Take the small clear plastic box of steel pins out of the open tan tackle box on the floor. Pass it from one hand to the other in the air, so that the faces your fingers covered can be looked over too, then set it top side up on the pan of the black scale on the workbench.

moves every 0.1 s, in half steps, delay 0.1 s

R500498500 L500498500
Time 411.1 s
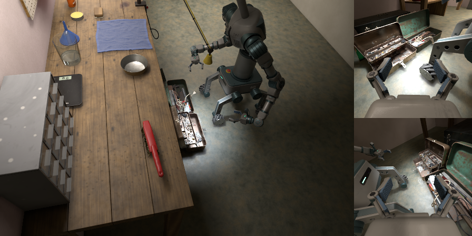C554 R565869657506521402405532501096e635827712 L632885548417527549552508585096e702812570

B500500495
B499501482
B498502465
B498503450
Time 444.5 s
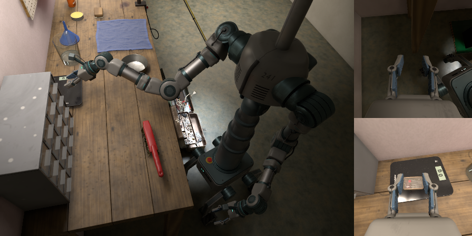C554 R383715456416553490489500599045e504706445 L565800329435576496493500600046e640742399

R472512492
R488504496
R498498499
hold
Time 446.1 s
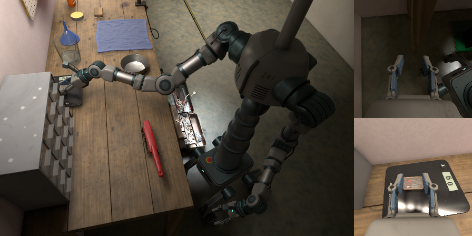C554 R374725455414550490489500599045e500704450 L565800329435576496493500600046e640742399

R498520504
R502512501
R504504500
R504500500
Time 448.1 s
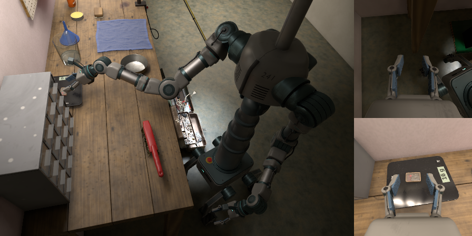C554 R383718456416553490489500599064e504707446 L565800329435576496493500600046e640742399

R579440510502500488500e521506473
R572448509502500488500e516500474
R560456506501500489500e511494479
R543468504e506494488
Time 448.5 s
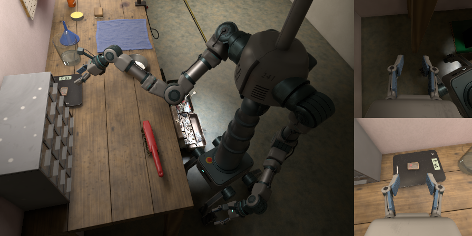C554 R399707458420559491489500599064e510709439 L565800329435576496493500600046e640742399

R524480501500500496500
R511492501
R504494502
hold
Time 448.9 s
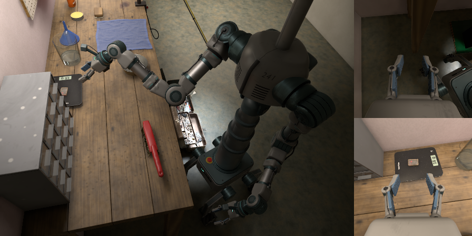C554 R403704459421561491489501599064e511708437 L565800329435576496493500600046e640742399

hold
hold
hold
hold
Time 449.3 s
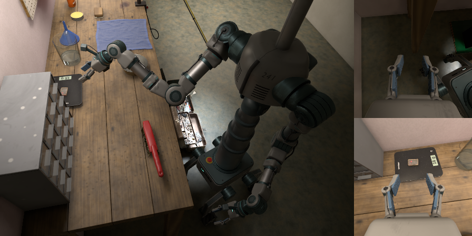C554 R403704459422561491489500599064e511708437 L565800329435576496493500600046e640742399

hold
hold
hold
hold
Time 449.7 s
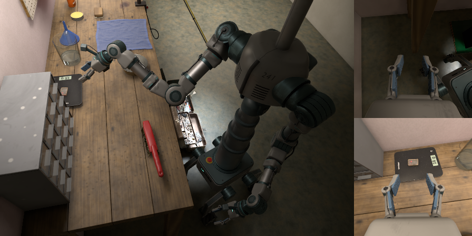C554 R403704459422561491489500599064e511708437 L565800329435576496493500600046e640742399

done
